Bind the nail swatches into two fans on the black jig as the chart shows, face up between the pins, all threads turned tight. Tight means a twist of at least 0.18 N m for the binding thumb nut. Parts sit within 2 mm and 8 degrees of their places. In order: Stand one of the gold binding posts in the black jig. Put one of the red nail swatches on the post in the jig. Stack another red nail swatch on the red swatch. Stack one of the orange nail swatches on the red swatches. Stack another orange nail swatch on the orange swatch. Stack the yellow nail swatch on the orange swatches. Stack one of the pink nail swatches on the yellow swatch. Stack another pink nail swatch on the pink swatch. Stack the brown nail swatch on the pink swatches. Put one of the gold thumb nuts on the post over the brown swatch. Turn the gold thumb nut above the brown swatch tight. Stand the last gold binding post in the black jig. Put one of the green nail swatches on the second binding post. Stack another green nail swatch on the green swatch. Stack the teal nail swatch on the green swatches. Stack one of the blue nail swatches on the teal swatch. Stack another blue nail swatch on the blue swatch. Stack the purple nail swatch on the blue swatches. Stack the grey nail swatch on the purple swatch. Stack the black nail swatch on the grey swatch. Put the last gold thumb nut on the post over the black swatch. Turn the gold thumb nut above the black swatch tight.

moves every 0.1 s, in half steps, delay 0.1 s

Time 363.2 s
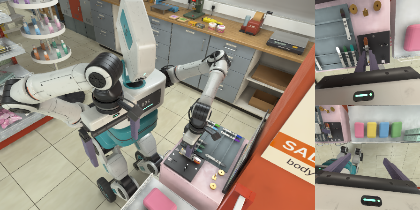C542 R473619333500600500428500431128e409587352 L544686377500600500440500420020e573604445

hold
L500498500
L500486500
L504474498498498500500
L523472487496492494500e490486505
L544476477495488490514e486486499
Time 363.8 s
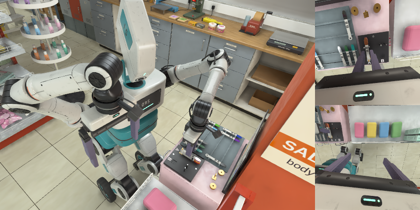C542 R473619333500600500428500431128e409587352 L546681376502600499442500419021e572602446

L564488464495486488500e492496494
L581500457493484488500e499506486
L587504455493484488500e501512484
L587506455493484486500e497514480
L583512455493484486500e496514476
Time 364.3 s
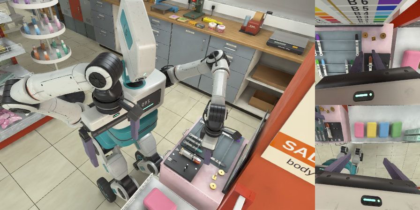C542 R473619333500600500428500431128e409587352 L568681364514599494455501411035e570604442

L575518461493484488500
L548530475493488490500
L521538489495492492500
L504532496496496494500
L500520498
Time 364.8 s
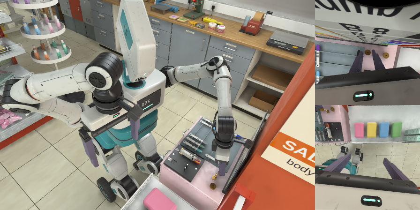C542 R473619333500600500428500431128e409587352 L579688358523597492464500407035e571608438

L500510500
hold
hold
hold
L500500500502510506497
L500500500505520510500
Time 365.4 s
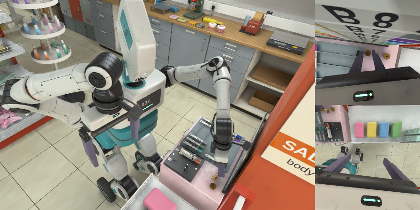C542 R473619333500600500428500431128e409587352 L579690358523597491464500407035e571608437

L500502500507524512500
L500500500507524512500
L500500500507524512500
L498502500505522510500
L500508500504512506500
